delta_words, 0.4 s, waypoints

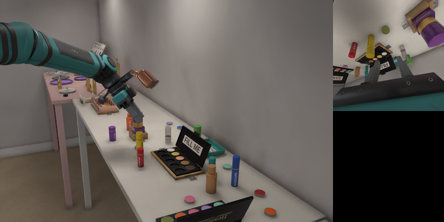R -103 361 1074, 58 82 -4, 6 0 100, 46. Camera 492, 0 30 95, 100 0 0

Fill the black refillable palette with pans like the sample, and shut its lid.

R left 8 down 70 away 9 cw 2
